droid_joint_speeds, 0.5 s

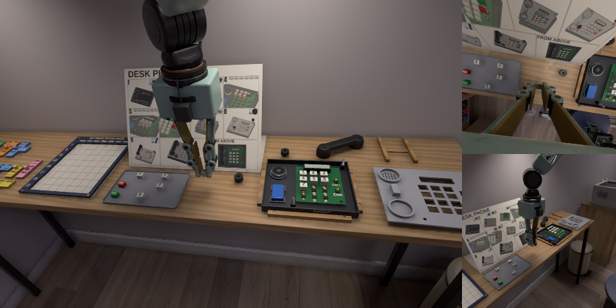R joints 41 50 90 1 38 48, 687 -569 91, 2 -1 -100, -100 -2 -2, 17. Torso joints 158. Camera 480 -83 520, 21 -77 -61, -98 -18 -11

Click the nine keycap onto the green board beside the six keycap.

[0.20, -0.17, 0.43, 0.00, -0.27, -0.19, 1.00, 0.000]
